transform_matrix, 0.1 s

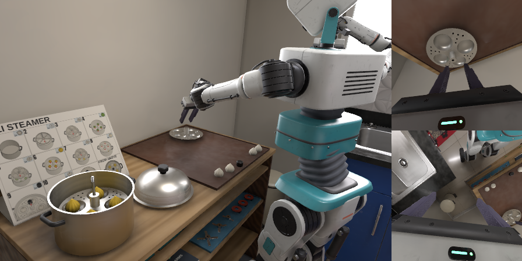R 300 -350 396, 0 0 -100, 34 94 0, 128. L 736 131 104, 56 0 -83, 0 100 0, 46. Base. Camera -519 868 558, 80 -51 -33, -52 -85 5
right matrix: -0.941 0.339 -0.001 0.300 0.339 0.941 -0.001 -0.350 0.001 -0.001 -1.000 0.396; gripper: 0.128
left matrix: -0.826 0.005 0.564 0.736 0.005 1.000 -0.001 0.131 -0.564 0.002 -0.826 0.104; gripper: 0.046
base: 0.000 0.000 0.000

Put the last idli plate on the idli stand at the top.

right matrix: -0.941 0.339 -0.002 0.300 0.339 0.941 0.000 -0.350 0.002 0.000 -1.000 0.396
left matrix: -0.819 0.005 0.574 0.747 0.004 1.000 -0.002 0.121 -0.574 0.000 -0.819 0.086
